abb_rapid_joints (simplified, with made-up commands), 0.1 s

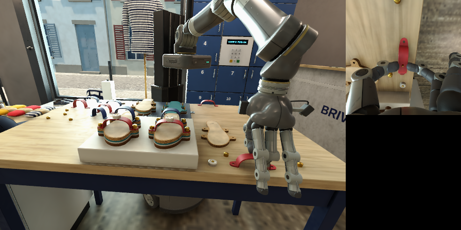R joints 24 72 -23 51 6 71 -14, 668 -409 32, 0 0 -100, 64 -77 0, 17, tips 0 -22 158, 30 117 163, 0 18 159, -30 116 164. Torso joints 852. Base. Camera 757 -825 284, -65 67 -36, 71 70 3
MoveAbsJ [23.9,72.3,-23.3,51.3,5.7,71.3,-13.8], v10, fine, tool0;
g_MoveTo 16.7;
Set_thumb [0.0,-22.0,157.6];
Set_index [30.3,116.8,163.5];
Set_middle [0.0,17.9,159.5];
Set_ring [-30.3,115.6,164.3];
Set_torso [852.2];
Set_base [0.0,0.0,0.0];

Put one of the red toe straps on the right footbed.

MoveAbsJ [23.9,72.3,-23.3,51.2,5.7,71.3,-13.8], v10, fine, tool0;
g_MoveTo 1.9;
Set_thumb [0.0,-17.6,156.0];
Set_index [30.3,109.2,169.2];
Set_middle [0.0,11.4,156.9];
Set_ring [-30.3,107.7,169.7];
Set_base [0.1,0.0,0.0];
